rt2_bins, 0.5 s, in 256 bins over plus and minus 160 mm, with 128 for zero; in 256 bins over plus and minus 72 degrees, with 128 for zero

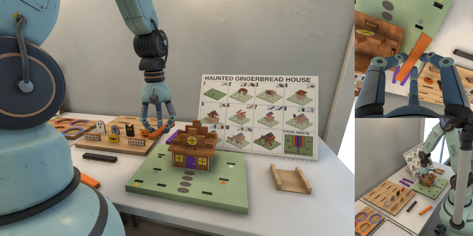R 309 -99 133, -2 -5 -100, 19 98 -5, 28, tips 0 -23 146, 18 11 145, -19 11 145. Base. Camera -217 -313 373, 90 26 -34, 27 -96 -2

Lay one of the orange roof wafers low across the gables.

0 134 95 124 128 128 145 232 128 128 128 128 128 128 128 128 128 128 128 128
